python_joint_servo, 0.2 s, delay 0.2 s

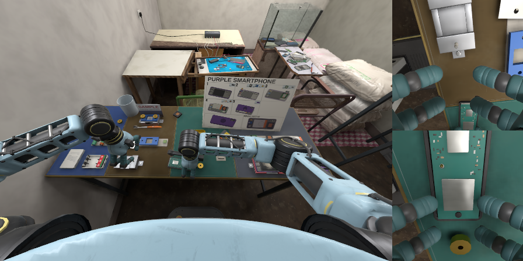R joints 53 15 -86 103 53 -92 95, 339 24 1, 1 0 -100, 99 -16 1, 35, tips 19 -26 110, 19 26 110, -19 25 110, -19 -25 110. L joints 42 75 -55 133 74 -89 -135, 348 263 101, 0 0 -100, 99 -17 0, 26, tips 19 21 109, 19 -21 109, -19 -20 109, -19 21 109. Torso joints 677. Base. Head 0 55. Camera 125 2 593, 57 0 -82, 0 -100 0
right.servo_j([0.921, 0.261, -1.495, 1.790, 0.925, -1.598, 1.655])
right.gripper.move(0.035)
right.move_thumb(0.019, -0.026, 0.110)
right.move_index(0.019, 0.026, 0.110)
right.move_middle(-0.019, 0.025, 0.110)
right.move_ring(-0.019, -0.025, 0.110)
left.servo_j([0.737, 1.303, -0.953, 2.319, 1.290, -1.556, -2.359])
left.gripper.move(0.026)
left.move_thumb(0.019, 0.021, 0.109)
left.move_index(0.019, -0.021, 0.109)
left.move_middle(-0.019, -0.020, 0.109)
left.move_ring(-0.019, 0.021, 0.109)
torso.move(0.677)
base.move(0.000, 0.000, 0.000)
head.move(0.000, 0.959)

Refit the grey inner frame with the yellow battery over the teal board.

right.servo_j([0.945, 0.264, -1.494, 1.811, 0.951, -1.611, 1.669])
right.move_ring(-0.019, -0.026, 0.110)
left.servo_j([0.736, 1.303, -0.954, 2.318, 1.288, -1.555, -2.360])
left.move_ring(-0.019, 0.020, 0.108)
